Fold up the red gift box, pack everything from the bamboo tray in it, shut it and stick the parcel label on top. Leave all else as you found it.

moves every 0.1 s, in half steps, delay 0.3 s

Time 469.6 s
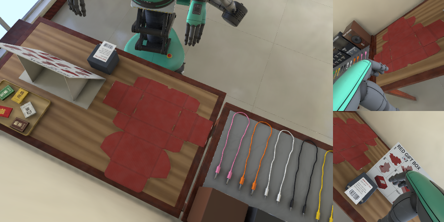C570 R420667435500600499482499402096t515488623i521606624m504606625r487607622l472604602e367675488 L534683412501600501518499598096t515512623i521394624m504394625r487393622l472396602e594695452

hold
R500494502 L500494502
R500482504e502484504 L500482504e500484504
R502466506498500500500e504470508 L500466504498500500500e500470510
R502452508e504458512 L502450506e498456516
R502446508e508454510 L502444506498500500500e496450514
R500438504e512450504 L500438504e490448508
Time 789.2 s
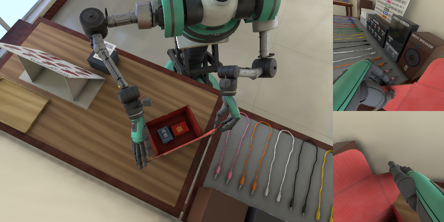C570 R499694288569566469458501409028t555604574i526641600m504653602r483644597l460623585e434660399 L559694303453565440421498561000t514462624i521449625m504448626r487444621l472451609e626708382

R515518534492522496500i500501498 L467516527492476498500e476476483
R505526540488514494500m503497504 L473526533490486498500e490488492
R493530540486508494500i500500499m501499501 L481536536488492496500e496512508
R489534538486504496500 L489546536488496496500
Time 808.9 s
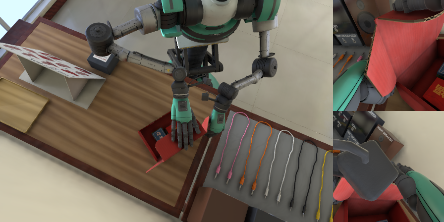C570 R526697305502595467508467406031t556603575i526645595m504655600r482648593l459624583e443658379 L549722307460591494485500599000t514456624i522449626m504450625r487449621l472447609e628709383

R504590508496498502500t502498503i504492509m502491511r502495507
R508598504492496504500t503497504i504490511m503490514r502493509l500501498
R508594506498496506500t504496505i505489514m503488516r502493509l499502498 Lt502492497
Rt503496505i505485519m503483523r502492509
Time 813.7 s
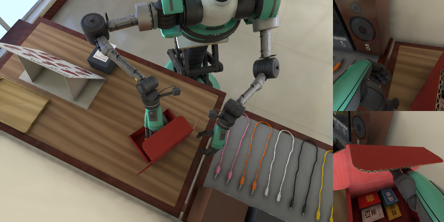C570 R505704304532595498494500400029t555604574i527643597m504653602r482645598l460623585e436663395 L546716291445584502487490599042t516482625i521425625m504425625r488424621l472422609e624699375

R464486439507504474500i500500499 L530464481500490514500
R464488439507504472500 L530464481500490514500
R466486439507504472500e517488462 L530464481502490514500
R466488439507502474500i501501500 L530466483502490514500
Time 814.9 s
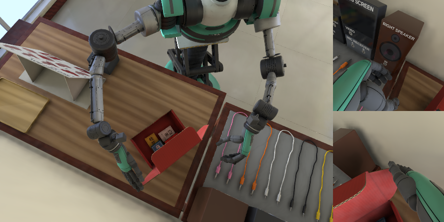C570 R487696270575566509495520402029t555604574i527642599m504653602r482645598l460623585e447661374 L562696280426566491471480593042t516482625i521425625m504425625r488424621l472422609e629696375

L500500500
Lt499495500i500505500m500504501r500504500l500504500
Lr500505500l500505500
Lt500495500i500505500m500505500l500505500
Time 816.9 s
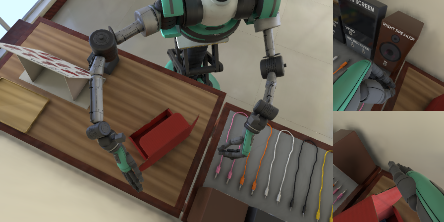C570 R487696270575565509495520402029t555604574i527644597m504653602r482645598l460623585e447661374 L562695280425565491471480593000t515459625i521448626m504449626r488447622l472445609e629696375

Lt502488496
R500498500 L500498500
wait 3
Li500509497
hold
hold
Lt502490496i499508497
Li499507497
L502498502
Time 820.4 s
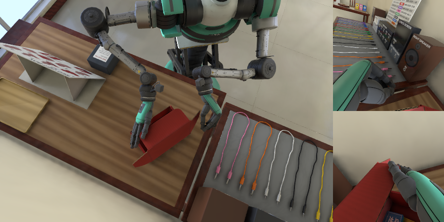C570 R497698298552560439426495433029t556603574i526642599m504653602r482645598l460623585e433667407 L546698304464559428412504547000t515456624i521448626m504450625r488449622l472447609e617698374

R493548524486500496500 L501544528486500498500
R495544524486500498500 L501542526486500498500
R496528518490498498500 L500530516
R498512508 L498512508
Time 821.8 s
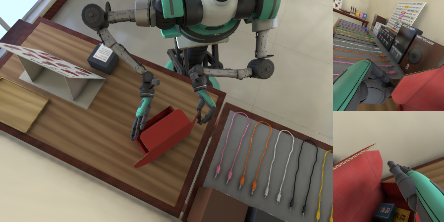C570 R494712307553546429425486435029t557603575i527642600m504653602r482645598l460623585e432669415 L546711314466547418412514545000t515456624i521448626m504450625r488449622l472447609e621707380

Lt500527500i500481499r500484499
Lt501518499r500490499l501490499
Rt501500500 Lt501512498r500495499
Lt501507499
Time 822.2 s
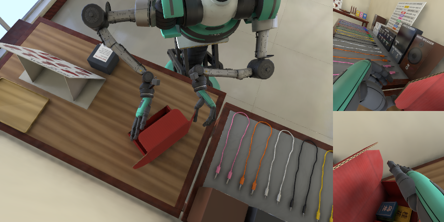C570 R494712307553546429425486435029t557603575i527642600m504653602r482645598l460623585e432669415 L546711314466547418412514545038t514479625i522427626m503425626r488428623l471426610e621707380

Lt501503499
Rt499500500 Lt501500500
Rt498501500 Lt501498501
Lt501497501
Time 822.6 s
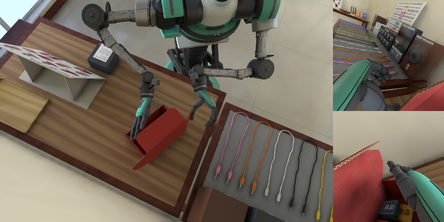C570 R494712307553546429425486435029t557603574i527642600m504653602r482645598l460623585e432669415 L546711314466547418412514545056t515493623i521422626m504421625r488421621l472419609e621707380

Rt499500500 Lt501496501
Lt501496501
Lt501496501
Rt500501500 Lt501497500
Lt500497500
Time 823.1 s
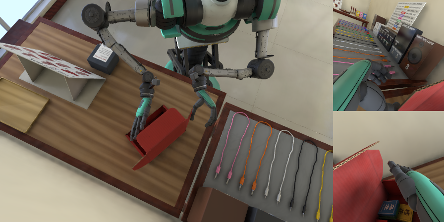C570 R494712307553546429425486435028t556604575i527642599m504653602r482645598l460623585e432669415 L546711314466547418412514545053t515490624i521421626m504421625r488421621l472419609e621707380

hold
hold
hold
hold
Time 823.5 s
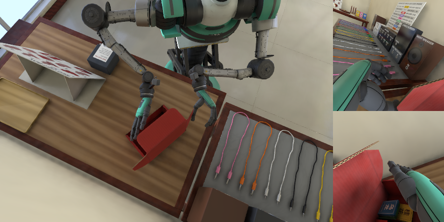C570 R494712307553546429425486435029t556604574i527642599m504653602r482645598l460623585e432669415 L546711314466547418412514545049t516486624i521421626m504421625r488421621l472419609e621707380

hold
Lt500501500
hold
hold
L500498500
hold
Lt500501500
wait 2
R486514512 L497500536t500497500i500504500m500503501r500503500l500502500e493532524
R473530527 L494500572t500495500i500505500m500504500r500505500l500504500e485560548
R465538537500500502500e501508554 L494498592498500498500i500505500m500505500e484568560
R465534541502498502500l498501499 L494492582498502494500t500496500i500504500m500505500r500504500l500504500e485554554
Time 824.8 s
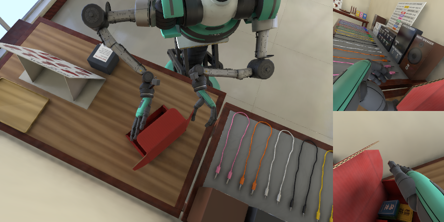C570 R494712307553546429425486435028t556604574i527642599m504653602r482645598l460623585e432669415 L546711314466547418412514545048t515485624i521421626m504421625r488421621l472419609e621707380

R465520533506494504500l498499500 L494488562498508488500m500501500l500503500e493538540
R467506523508490506500 L495482542496512482500t500493499i500504499m500502500e501524526
R472490513510488508500r499500500 L497476524493518474500t500499500i500501500e510512514
R476478509512486510500 L496470514493520470500t500495499i500503499m500503499
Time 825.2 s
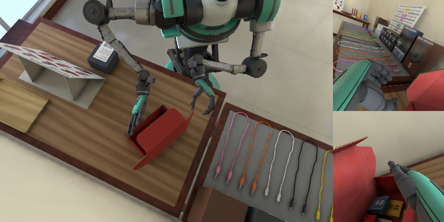C570 R488718313553547429426485435028t556604574i527642599m504653602r482645598l460623585e432670424 L545711330466547419413516546038t515480624i521427626m504427625r488426621l472423609e618718390

R480470507512484512500 L498468506495522468500t500502500i500499500m500501500
R484468506512482512500 L498468504495524468500
R488470508512482512500 L498468502495524468500m500499501
R490470510512482512500 L496466502493524468500
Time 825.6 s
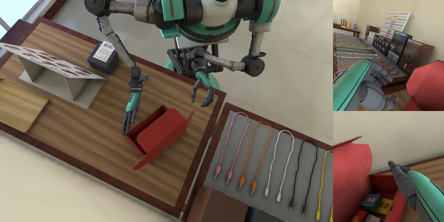C570 R483718317555555437432486428028t556604574i527642599m504653602r482645598l460622585e434666433 L543706336464550421422531555032t515476624i521430625m504429625r488427621l472425609e619721393

R494472512512484512500 L496466502493524466500e531466473
R496472514512484512500 L496468502493524466500e533462473
R500476516514482512500 L496468502493524468500e531462475
R500478516514482512500 L498468504495524468500
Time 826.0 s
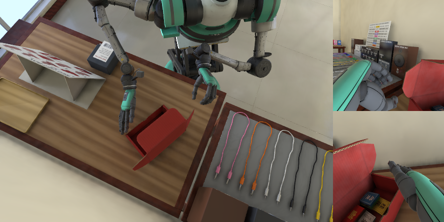C570 R480712319558564449443487419028t556604574i527642599m504653602r482645598l460622585e435654436 L543700336464556425441548565034t515478624i521429625m504428626r488427621l472425609e625716388

R498480514512482512500 L498466504495524468500
R496482508512484512500 L496466502495524466500
R490486502512482512500 L496468502493524466500
R486490494512482512500 L494468502493524468500e527456479
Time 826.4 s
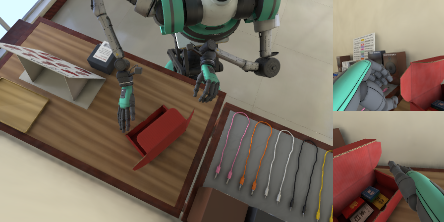C570 R480708323557573463453491412028t556604574i527642599m504653602r482645598l460622585e439637433 L542694337465561429465562570034t515478624i521429625m504428626r488427621l472425609e631708383

R486492488512482512500 L488466498493522472500
R494494484510480512500 L480466495491520476500
R505500478508476514500 L462464485486514486500e485460474
R517508470506472514500 L445460475480508495500e465460469
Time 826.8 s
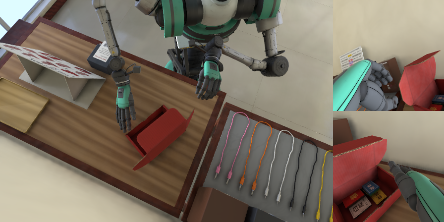C570 R478705324554580476465495406028t556604574i527642599m504653602r482645598l460622585e446621426 L542688338468566432492570571034t515478624i521429625m504428626r488427621l472425609e636701379

R529514463504470514500 L425458464476502505500e439470470
R539520457502468514500 L415458458474498513500e423482476
R545520455500466514500 L407456454472496517500e413482480
R543520457500468512500 L411458458472496517500e417462480
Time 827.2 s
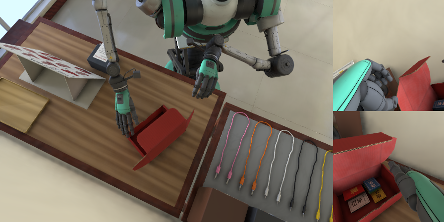C570 R479706320549586490481499402028t556604574i527642599m504653602r482645598l460622585e453613414 L535680335469563429507576565034t515478624i521429625m504428626r488427621l472425609e633692374

R527512473500478508500 L441472473480498513500e446464485
R512504490 L476488491e480480493
hold
L502498502
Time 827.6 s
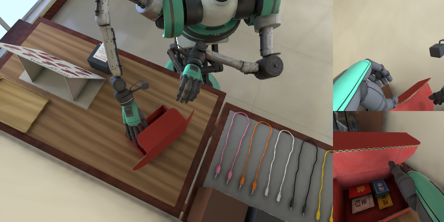C570 R487710312542591502504500400028t556604574i527642599m504653602r482645598l460622585e456613399 L517672325466547419499586550034t515478624i521429625m504428626r488427621l472425609e617687370

hold
hold
hold
R498500500 L500500498
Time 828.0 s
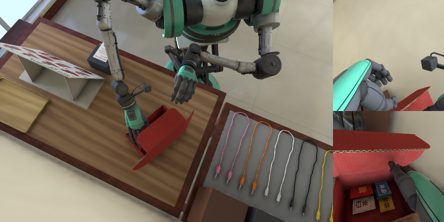C570 R488710311540591504508500400028t556604574i527642599m504653602r482645598l460622585e456614396 L514670324465543417496588547034t515478624i521429625m504428626r488427621l472425609e614685369

hold
hold
L500500500
hold
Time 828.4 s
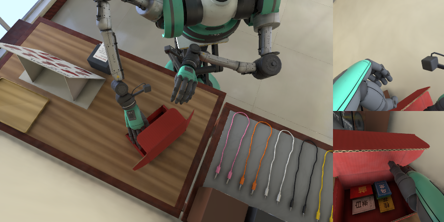C570 R488711311540591504508500400028t556604574i527642599m504653602r482645598l460622585e456614396 L514670323465543417496588547034t515478624i521429625m504428626r488427621l472425609e614685369

hold
R494516484498506500500 L486518492502506500500
R489532470498512500500 L472536483502512500500
R489542470500514500500 L465542473504512500500
R493538480500510500500 L471532471504510500500
R496534492 L479522473e488498500
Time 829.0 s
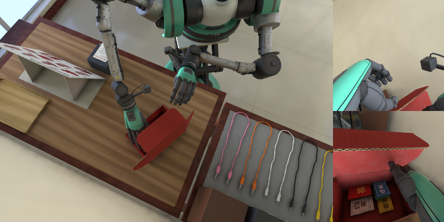C570 R487711310540592503507500400028t556604574i527642599m504653602r482645598l460622585e456615396 L513671323463543417497588547034t515478624i521429625m504428626r488427621l472425609e614685369

R498528500 L485514476e488496500
R500518502 L490506486e490496500
L496504494502500500500
hold
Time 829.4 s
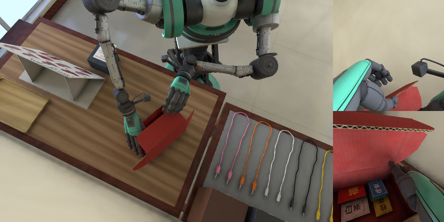C570 R486720305541591500500500400028t556604574i527642599m504653602r482645598l460622585e453621391 L507679317458545421500587549034t515478624i521429625m504428626r488427621l472425609e612687369

hold
hold
hold
hold
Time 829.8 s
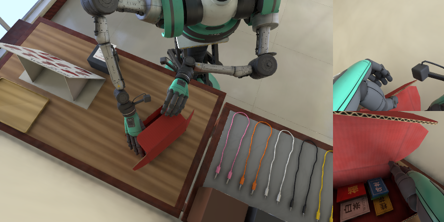C570 R486722305540591499500499400028t556604574i527642599m505653602r482645598l460622585e451623390 L506679315458545421500587550034t515478624i521429625m504428626r488427621l472425609e611686369

R502500500 L500498502
hold
L500498502
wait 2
Lt500496501i500504501m500506500r500505500l500505500
hold
Lt500496500i500505500m500506499l500505500
Lt500494500i500507500m500506500r500505500l500506500
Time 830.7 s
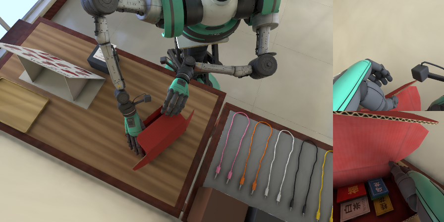C570 R486722305540591499500499400028t556604574i527642599m504653602r482645598l460622585e451623390 L506679315458545421500587550034t515478624i521429625m504428626r488427621l472425609e611686369

Lt500494500i500507500m500505500
Lt500495500i500506500m500505500r500504500l500506500
Lt500495500i500507500m500506500r500505500l500506500
Lt500495500i500507500m500505500l500506500
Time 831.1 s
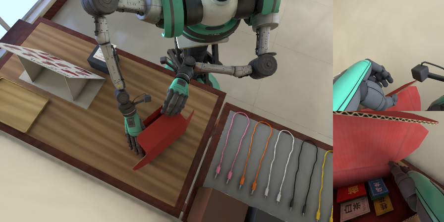C570 R486722305540591499500499400028t556604574i527642599m504653602r482645598l460622585e451623390 L506679315458545421500587550023t515473625i521435626m504435625r488433621l472431609e611686369

Lt500495500i500507500m500505500r500505500l500506500
Lt500494500i500507500m500506500r500505500l500506500
Lt500494500m500506500r500505500l500506500
Lt500494500r500505500
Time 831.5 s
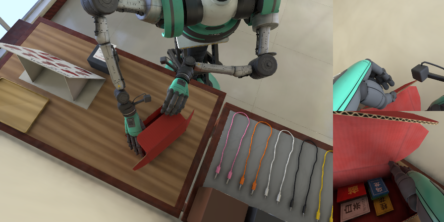C570 R486722305540591499500499400028t556604574i527642599m504653602r482645598l460622585e451623390 L506679315458545421500587550009t515467625i521443626m504442626r488439621l472439610e611686369

Lt500495498i499503499m500502499r500506500
Lt501486495i499506497m500504498
Lt502478491i499511495m501506497
Lt506461478i498521489m501510495
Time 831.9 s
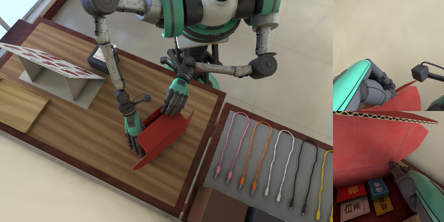C570 R486722305540591499500499400028t556604574i527642599m504653602r482645598l460622585e451623390 L506679315458545421500587550000t515461625i521450626m504448626r488444621l472445610e611686369

Lt504476489i498512494m501505497
Lt503485494i498507497m500503499
Lt505476487i499516492m501507496
L500498500t507470483i501521490m501509495
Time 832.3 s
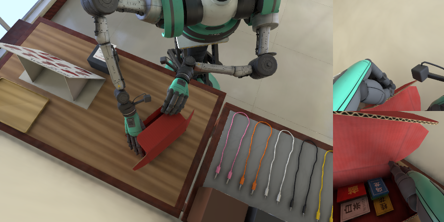C570 R486722305540591499500499400028t556604574i527642599m504653602r482645598l460622585e451623390 L506679315458545421500587550000t513456624i522452625m504451624r488449622l472447610e611686369

Lt506471484i499520491
Lt507466479i497522489m501511494
Lt507467479
Lt505473484i497519490m499509495
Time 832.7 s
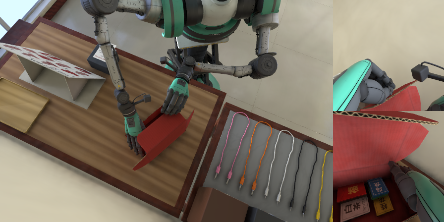C570 R486722305540591499500499400028t556604574i527642599m504653602r482645598l460622585e451623390 L506679315458545421500587550000t514453622i522450625m504450625r488449621l472447610e611686369

hold
Lt505475486i497518491m499509495
Lt506477487i497516492
Lm502508496
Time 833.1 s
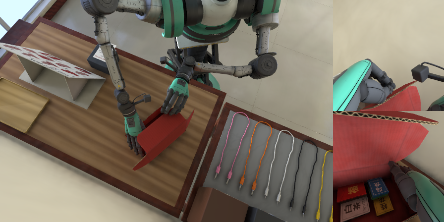C570 R486722305540591499500499400028t556604574i527642599m504653602r482645598l460622585e451623390 L506679315458545421500587550000t514452622i522449626m506450625r488449621l472447610e611686369

L500500498490500500500t506475486i497516492
L500500494476500501500t506474485m502509495
L502504490466500501500t506476486m502508495
L502504490462500501500t506474485i498518491m501509495e498526508
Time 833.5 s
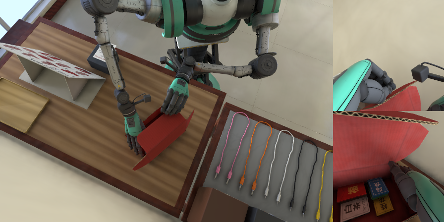C570 R486722305540591499500499400028t556604574i527642599m504653602r482645598l460622585e451623390 L506679315458545421500587550000t513451622i522451625m503450625r488449621l472447610e611686369

Rm499499501 L500510494462500501500t507470481i498521489m500511494e496538514
L500516498464500501500t507471482e492544518
L500522502466500501500t507476486i498517491m502509495e492540518
R500500502 L500528506470500501500t507478487i498516492e493542520
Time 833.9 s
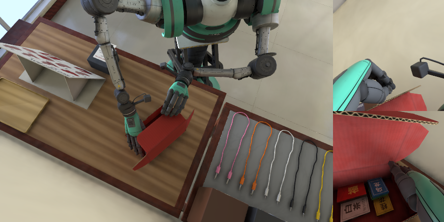C570 R486722305540591499500499400028t556604574i527642599m504653602r482645598l460622585e451623390 L506679314458529414500595532000t513451621i521450625m504449625r488449621l472447610e611689370

Rm500500501 L500536508476500501500t507477487i498516492e493542522
L500542508484500500500t507475485i497516492m503509495e493542524
L500546508e493542528
Rm500497503 L500548508500500500500t507473484i497518491m502510495e495544530
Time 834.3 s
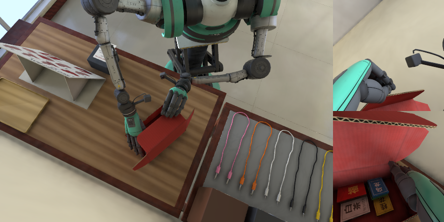C570 R486722305540591499500499400028t556604574i527642599m504653602r482645598l460622585e451623390 L506682314458508409500600509000t513450621i522452624m502450625r488449621l472447610e610697374

Rm500496504 L502536506504500500500t507471481i497519490m500512494r501506497l501502499e497532522
Ll501503499
Rm500501499 L502504500t506476485i498517491m501511494r501504498
Rm500500499 Lt506483491i498513494m503507497r500500501
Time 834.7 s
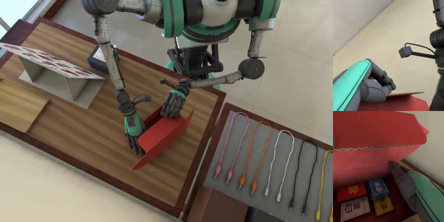C570 R486722305540591499500499400028t556604574i527642599m504654602r482645598l460622585e451623390 L506689315458502409500600502000t514450621i522452625m505449625r487449622l472446610e608705379

Rm500500499 Lt506482490m503508496r500499500
Rm500500499 Lr500499500l500501499
Rm500499501 Lt503495497i497504498m501499499r499491502l497496501
Lt501522504i498483502m500481501r499477503l497482502
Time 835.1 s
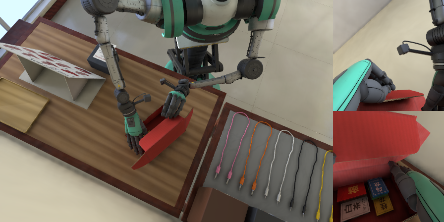C570 R486722305540591499500499400028t556604574i527642599m504654602r482645598l460622585e451623390 L506693316458503409501600503000t512448620i521452624m502450625r488453620l473447609e608707380

Lt501541505i499466502m500469501r499468502l499473501
Rm500499502 Lt502539505i500470501m500475501r500476500l501476499
Lt501526501i499477499m501484499l501483498
Lm501493499r500493499l501491498
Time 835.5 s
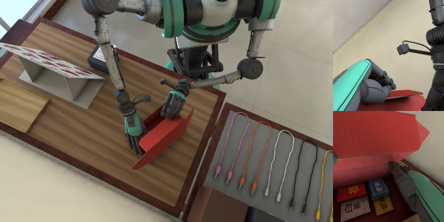C570 R486722305540591500500500400028t556604574i527642599m504653601r482645598l460622585e451623390 L506693316458503409501600503000t513449620i522450625m503446625r487443622l471440611e608707380

Ll501496499
hold
Ll500501500
hold
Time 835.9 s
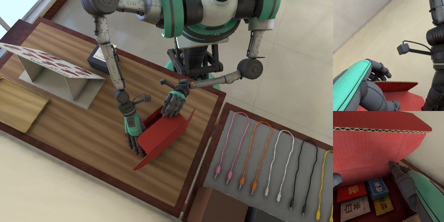C570 R486722305540591499500499400028t556604574i527642599m504653602r482645598l460622585e451623390 L506693316458503409500600503056t515489625i521417625m504418625r487418622l472414610e608707380

hold
Rm500499500 L502496504
L513486530506498500500
L523474555512496500500
L524464559518490498500
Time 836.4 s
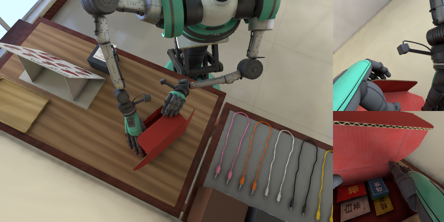C570 R486722305540591499500499400028t556604574i527642599m505653602r482645598l460622585e451623390 L506693316458503409500600503059t515490625i521416625m504416625r487416622l473414609e608707380

Rm499500500 L515460542522486495500
L503456520526482495500e474506507
Rm500500501 L494456504526478493500e458488493
Rm500499502 L488456496528476491500e448472483
